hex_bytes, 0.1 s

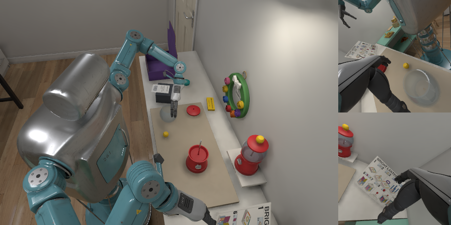R 55 636 184, 0 100 0, 96 0 -29, 96, tips 15 -12 123, 21 106 124, 4 106 125. L 32 901 846, -2 100 -2, 10 2 99, 96, tips 15 32 111, 21 -125 111, 4 -125 112. Base. Camera 1051, 0 75 67, 100 0 0

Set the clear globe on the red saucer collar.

80080080080080080000080080080080080080080080080088384E80F7F37E486B002800800800800800800800800800800800800
